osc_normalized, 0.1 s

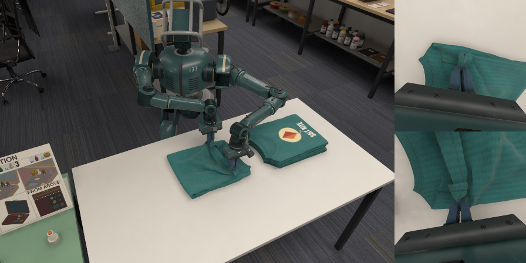R 326 178 55, 9 5 -99, 55 -84 1, 5. L 491 303 58, 12 -2 -99, 54 -84 8, 6. Base. Camera 1418 261 1084, -74 -10 -66, -13 99 -1

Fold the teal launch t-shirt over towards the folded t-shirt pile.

[-0.015, 0.021, -0.024, 0.000, 0.000, 0.000, 0.92, -0.017, 0.022, -0.020, 0.004, 0.010, 0.001, 0.91, 0.000, 0.000, 0.000]
